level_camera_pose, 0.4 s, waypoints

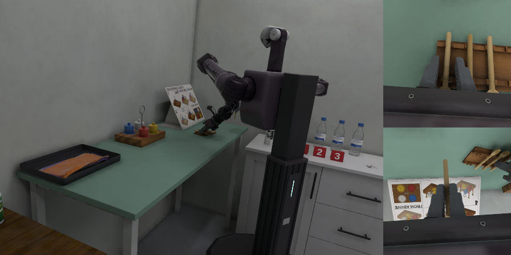R 330 332 1854, -68 71 20, -29 0 -96, 7. L 107 463 1732, -55 70 45, 63 0 78, 24. Base. Camera 489, 2 25 97, 100 -8 0
R583583714432571520471500404007 L527616683445570545563500578024 B500500500

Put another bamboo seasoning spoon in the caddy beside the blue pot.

R583583714432571520471500404000 L527615683445570545563500578000
